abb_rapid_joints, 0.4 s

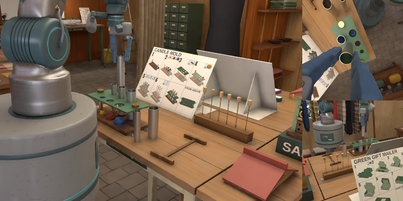R joints -53 22 115 0 44 -16, 317 380 280, 0 0 -100, -94 35 0, 31. Torso joints 283. Base. Camera 60 -791 522, 31 89 -33, 95 -32 3
MoveAbsJ [-53.1,21.6,114.5,-0.5,43.9,-16.2], vmax, fine, tool0;
g_MoveTo 30.7;
Set_torso [283.0];
Set_base [0.0,0.0,0.0];

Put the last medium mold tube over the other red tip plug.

MoveAbsJ [-58.0,24.7,119.3,0.4,36.1,-12.0], vmax, fine, tool0;
g_MoveTo 0.0;
Set_base [0.0,0.1,0.0];
